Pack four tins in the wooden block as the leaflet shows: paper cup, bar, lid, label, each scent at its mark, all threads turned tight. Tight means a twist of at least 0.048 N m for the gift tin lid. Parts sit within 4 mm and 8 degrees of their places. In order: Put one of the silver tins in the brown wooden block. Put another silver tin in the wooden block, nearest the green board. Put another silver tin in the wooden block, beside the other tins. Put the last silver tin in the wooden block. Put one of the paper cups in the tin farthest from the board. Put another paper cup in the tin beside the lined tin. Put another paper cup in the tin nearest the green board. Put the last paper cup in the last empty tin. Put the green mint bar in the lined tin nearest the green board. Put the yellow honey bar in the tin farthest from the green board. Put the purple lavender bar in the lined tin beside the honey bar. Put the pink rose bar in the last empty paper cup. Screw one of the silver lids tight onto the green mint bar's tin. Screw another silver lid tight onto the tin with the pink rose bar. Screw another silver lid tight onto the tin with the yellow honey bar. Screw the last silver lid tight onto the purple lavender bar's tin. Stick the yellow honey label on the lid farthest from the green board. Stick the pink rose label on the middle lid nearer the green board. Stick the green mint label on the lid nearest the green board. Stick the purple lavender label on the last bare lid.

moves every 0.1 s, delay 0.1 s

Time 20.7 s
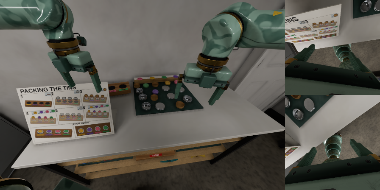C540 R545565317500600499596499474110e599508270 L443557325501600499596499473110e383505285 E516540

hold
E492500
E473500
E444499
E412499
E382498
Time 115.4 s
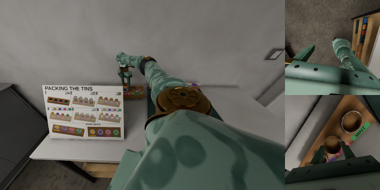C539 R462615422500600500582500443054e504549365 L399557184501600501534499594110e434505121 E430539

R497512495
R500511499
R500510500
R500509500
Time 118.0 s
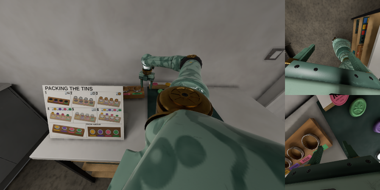C539 R509614413499600501596501472064e554545358 L399557184501600501534499594110e434505121 E430539

R562513524500488500500e505504498
R551511522501490500500e499505502
R537508518501493500500
R520504511501496499500
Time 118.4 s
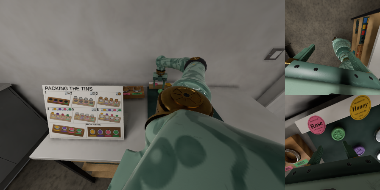C539 R534619422499600499599501488064e556547356 L399557184501600501534499594110e434505121 E430539

hold
hold
hold
hold
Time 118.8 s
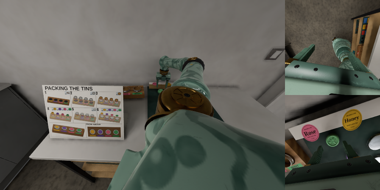C539 R539620425500600500600500492064e555547357 L399557184501600501534499594110e435505121 E430539

R501511500
R501522500
R501524500
R501518500
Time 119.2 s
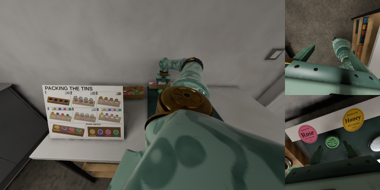C539 R539626425500600500600500491064e552548358 L399557184501600501534499594110e434505121 E430539

R501512500
R500507500
R500503500
hold
